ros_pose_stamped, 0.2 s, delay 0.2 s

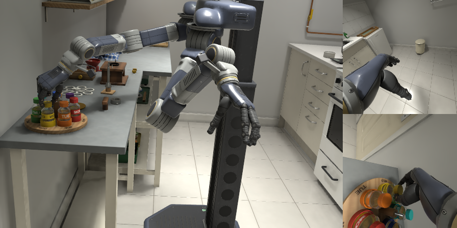R 626 223 101, 26 -23 -94, 66 75 1, 14, tips 13 26 124, 15 65 125, 7 45 63, -10 43 56, -21 41 51. L 61 645 185, 24 34 -91, 64 -76 -12, 96, tips 15 12 123, 21 -106 124, 4 -106 125, -13 -107 122, -28 -104 102. Base. Camera 289 1512 546, -8 -94 -34, -100 6 7
right_pose: {position: {x: 0.6257, y: 0.2226, z: 0.1013}, orientation: {x: 0.350, y: 0.920, z: -0.059, w: 0.166}}
right_gripper: {position: 0.0140}
right_thumb: {thumb_x: 0.0126, thumb_y: 0.0261, thumb_z: 0.1239}
right_index: {index_x: 0.0149, index_y: 0.0652, index_z: 0.1250}
right_middle: {middle_x: 0.0069, middle_y: 0.0450, middle_z: 0.0632}
right_ring: {ring_x: -0.0097, ring_y: 0.0432, ring_z: 0.0563}
right_little: {little_x: -0.0215, little_y: 0.0414, little_z: 0.0512}
left_pose: {position: {x: 0.0615, y: 0.6451, z: 0.1852}, orientation: {x: -0.922, y: -0.323, z: -0.172, w: 0.125}}
left_gripper: {position: 0.0960}
left_thumb: {thumb_x: 0.0150, thumb_y: 0.0120, thumb_z: 0.1231}
left_index: {index_x: 0.0211, index_y: -0.1056, index_z: 0.1242}
left_middle: {middle_x: 0.0039, middle_y: -0.1062, middle_z: 0.1253}
left_ring: {ring_x: -0.0126, ring_y: -0.1069, ring_z: 0.1215}
left_little: {little_x: -0.0281, little_y: -0.1044, little_z: 0.1022}
base: {forward: 0.0000, left: 0.0000, turn_left: 0.000}

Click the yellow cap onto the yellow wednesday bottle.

right_pose: {position: {x: 0.6256, y: 0.2207, z: 0.0925}, orientation: {x: 0.350, y: 0.920, z: -0.063, w: 0.163}}
right_gripper: {position: 0.0001}
right_thumb: {thumb_x: 0.0196, thumb_y: 0.0613, thumb_z: 0.1098}
right_index: {index_x: 0.0220, index_y: 0.0311, index_z: 0.1090}
right_middle: {middle_x: 0.0069, middle_y: 0.0450, middle_z: 0.0626}
right_ring: {ring_x: -0.0098, ring_y: 0.0434, ring_z: 0.0558}
right_little: {little_x: -0.0213, little_y: 0.0414, little_z: 0.0507}
left_pose: {position: {x: 0.0627, y: 0.6457, z: 0.1847}, orientation: {x: -0.922, y: -0.323, z: -0.171, w: 0.125}}
base: {forward: -0.0001, left: 0.0000, turn_left: 0.000}
